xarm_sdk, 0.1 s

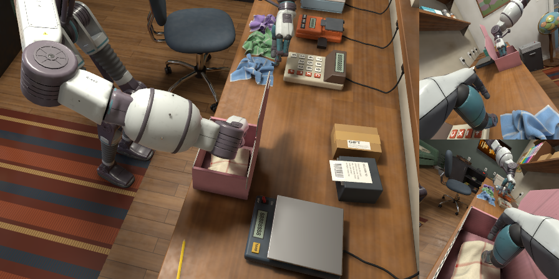R 738 -272 813, -5 16 -99, -1 99 16, 18, tips 21 31 153, 23 85 155, 9 54 93. L 731 160 866, -2 -25 -97, -48 85 -21, 27, tips 21 -25 153, 22 -91 155, 9 -54 93. Base. Camera 1004 -1024 1743, -28 60 -75, 91 42 0
right.set_servo_cartesian([737.7, -272.4, 812.8, 170.8, -2.5, -179.3])
right.set_gripper_position(130)
right.move_thumb(21.1, 31.0, 153.5)
right.move_index(22.8, 85.1, 154.8)
right.move_middle(8.7, 54.2, 92.5)
left.set_servo_cartesian([730.6, 160.1, 866.1, -167.5, -7.9, -152.5])
left.set_gripper_position(196)
left.move_thumb(21.3, -24.8, 153.3)
left.move_index(21.8, -90.9, 154.7)
left.move_middle(8.9, -54.5, 93.2)
base.move(0.0, 0.0, 0.0)

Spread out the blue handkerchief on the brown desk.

right.set_servo_cartesian([737.2, -272.7, 815.2, 170.8, -2.5, -179.2])
right.set_gripper_position(144)
right.move_thumb(21.1, 29.0, 153.5)
right.move_index(22.3, 86.7, 154.8)
right.move_middle(8.6, 54.3, 92.5)
left.set_servo_cartesian([730.5, 160.3, 866.1, -167.5, -7.9, -152.5])
left.move_thumb(21.5, -25.2, 153.3)
left.move_index(21.7, -90.9, 154.7)
base.move(0.0, -0.1, 0.0)
